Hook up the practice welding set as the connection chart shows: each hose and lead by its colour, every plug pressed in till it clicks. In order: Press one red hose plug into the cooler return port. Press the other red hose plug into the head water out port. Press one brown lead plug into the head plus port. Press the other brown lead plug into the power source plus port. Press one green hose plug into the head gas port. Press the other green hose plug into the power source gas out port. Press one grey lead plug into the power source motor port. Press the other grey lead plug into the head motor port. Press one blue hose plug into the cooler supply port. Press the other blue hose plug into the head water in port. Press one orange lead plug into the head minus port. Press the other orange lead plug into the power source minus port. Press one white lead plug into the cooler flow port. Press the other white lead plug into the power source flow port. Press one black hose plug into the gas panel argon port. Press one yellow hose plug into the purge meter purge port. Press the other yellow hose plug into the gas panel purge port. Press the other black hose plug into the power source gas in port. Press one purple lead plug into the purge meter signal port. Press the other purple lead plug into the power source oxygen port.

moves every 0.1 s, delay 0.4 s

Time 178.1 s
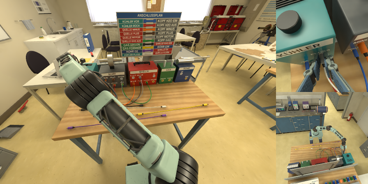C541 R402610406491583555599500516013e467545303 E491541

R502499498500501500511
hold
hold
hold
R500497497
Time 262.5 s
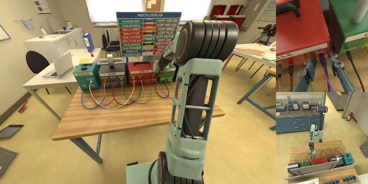C541 R538610429491582556599500516035e538516309 E491541

R502473477498500500500
R503469468494500499500
R501470461489500499500
R500472456485500498500
R500476454484500498500
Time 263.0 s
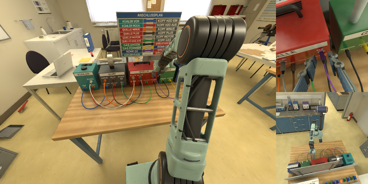C541 R539605426491582556599500516035e538514305 E491541

R500478454484500498500
R500480457485499498500
R499484465488499498500
R499489476492500499500
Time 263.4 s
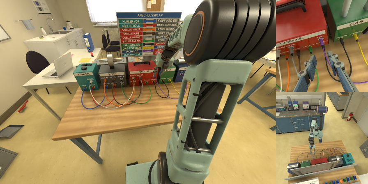C541 R539592410493589545599500516035e535509293 E491541

R499493486
R500497494
hold
R500501500
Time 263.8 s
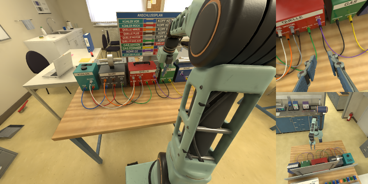C541 R540583392496596527599500517035e534506286 E491541

hold
hold
hold
hold
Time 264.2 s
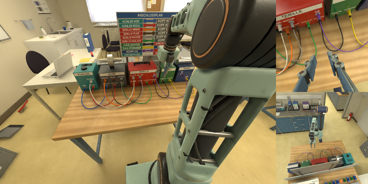C541 R540582388496597524599500516035e534506284 E491541

hold
hold
hold
hold
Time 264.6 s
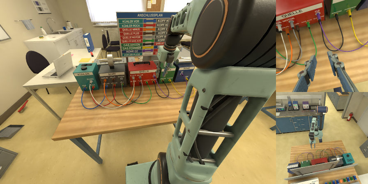C541 R540582388496597523599500516035e534506284 E491541

hold
hold
hold
hold
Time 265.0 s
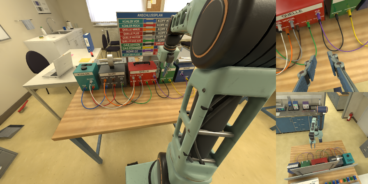C541 R540582388496597523599500516035e534506284 E491541

done
